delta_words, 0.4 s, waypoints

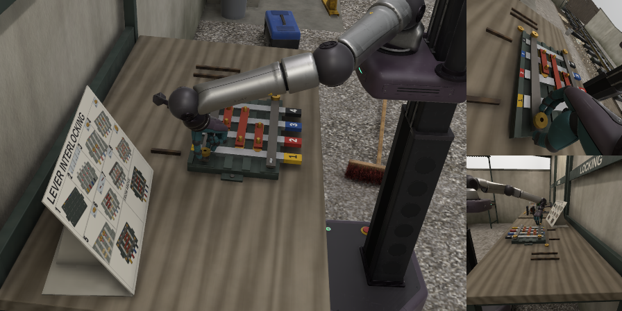R -30 891 1201, -1 100 -1, 55 1 84, 38, tips 15 20 125, 24 73 125, 6 73 125, -10 40 66, -22 39 60. Base. Camera 951, 3 60 80, 100 -5 0

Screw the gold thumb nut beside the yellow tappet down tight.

R up 2 away 2 tipaway 1 ccw 30 open 1t500499500i500500500m500501500r500500500l500500499 B501500500
